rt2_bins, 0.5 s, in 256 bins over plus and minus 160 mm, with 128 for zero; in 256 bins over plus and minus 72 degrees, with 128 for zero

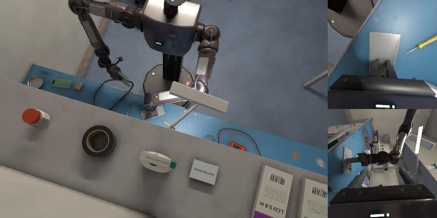R 353 -185 228, 41 91 0, 0 0 100, 96. L 443 -3 21, 0 0 -100, 81 59 0, 20. Base. Camera 808 186 1459, -27 -8 -96, -29 96 0

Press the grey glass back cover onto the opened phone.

0 128 128 128 128 128 128 32 119 149 154 128 128 134 115 128 128 128
